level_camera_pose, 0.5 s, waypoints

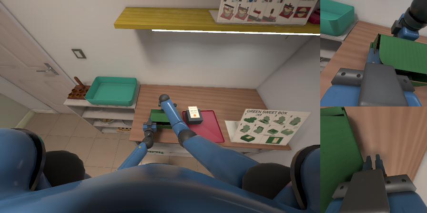R 34 808 527, 2 95 31, 3 -32 95, 14. L -72 759 396, 3 29 96, 100 -1 -2, 2. Base. Camera 1735, 0 83 55, 100 0 0
R509702382502595531503468595014 L482690349503529596600499498002 B500500500

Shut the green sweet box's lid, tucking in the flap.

R509704382502595532504468595014 L482690349502530595600499498014
